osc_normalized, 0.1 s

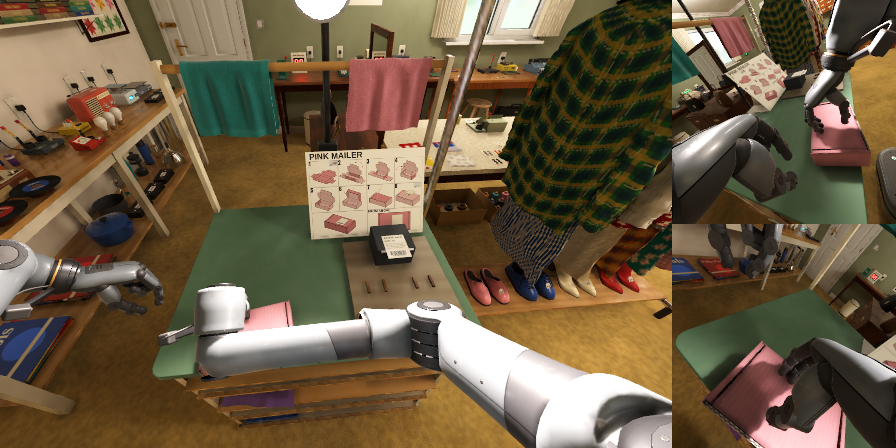R 410 205 877, -18 3 -98, 95 25 -16, 44, tips 17 15 124, 26 77 124, 6 75 124, -15 79 121. L 452 371 955, -14 -23 -96, -62 78 -10, 7, tips 17 -29 123, 25 -62 123, 6 -44 74, -13 -40 66. Base. Head -6 43. Camera 130 -8 1455, 73 -7 -68, -10 -100 0

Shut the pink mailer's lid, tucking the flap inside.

[0.019, -0.007, 0.000, 0.000, 0.000, 0.000, -0.09, 0.000, 0.000, 0.000, 0.000, 0.007, -0.002, 0.000, 0.008, -0.001, 0.000, 0.000, 0.000, 0.000, 0.000, 0.000, 0.000, 0.000, 0.000, 0.71, 0.000, 0.000, 0.000, 0.000, 0.000, 0.000, 0.000, -0.001, -0.006, 0.000, 0.000, 0.000, 0.000, 0.000, 0.000, 0.000, 0.000]
